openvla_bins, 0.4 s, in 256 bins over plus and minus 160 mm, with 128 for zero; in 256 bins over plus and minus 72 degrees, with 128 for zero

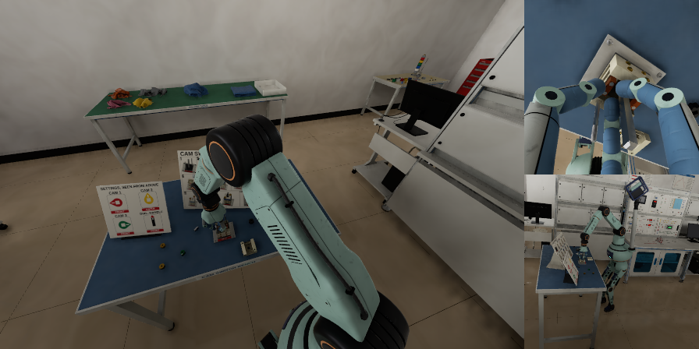R -194 229 769, 0 73 68, 94 -22 24, 13, tips 0 -16 147, 11 7 146, -12 7 146. Base. Camera 748, 0 -74 -68

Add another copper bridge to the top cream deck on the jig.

128 127 127 128 128 128 40 128 128 128 130 129 129 127 129 129 128 128 128
